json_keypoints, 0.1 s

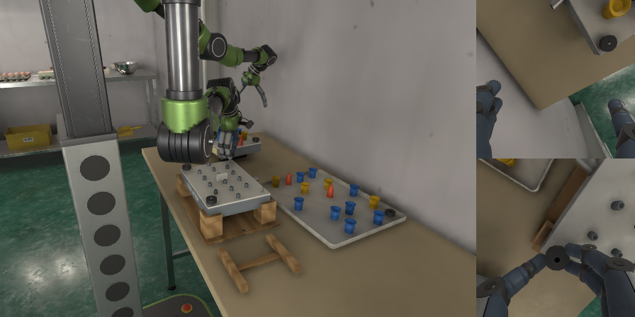R 322 49 129, -5 -4 -100, -82 -57 6, 19, tips 0 -19 144, 12 19 146, -12 17 146. L 648 450 193, 0 0 -100, -77 64 1, 126, tips 0 75 145, 12 -74 147, -12 -74 147. Base. Camera -156 -851 535, 45 80 -38, 87 -49 1
{"right": {"points": [327.8, 53.4, 248.9, 338.0, 60.4, 128.0, 305.8, 37.7, 130.4], "thumb": [0.0, -18.6, 144.5], "index": [11.5, 19.0, 146.1], "middle": [-11.5, 16.9, 146.2]}, "left": {"points": [647.9, 449.4, 313.0, 591.5, 496.8, 193.3, 703.5, 403.0, 192.6], "thumb": [0.0, 75.2, 145.4], "index": [11.5, -74.1, 146.5], "middle": [-11.5, -74.1, 146.5]}, "base": [0.0, 0.0, 0.000]}

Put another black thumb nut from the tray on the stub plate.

{"right": {"points": [327.5, 53.5, 234.4, 331.7, 56.4, 113.9, 311.6, 42.2, 115.4], "thumb": [0.0, -7.5, 140.5], "index": [11.5, 9.2, 143.2], "middle": [-11.5, 7.4, 142.6]}, "left": {"points": [647.9, 449.2, 313.1, 591.5, 496.7, 193.6, 703.5, 402.9, 192.7]}}
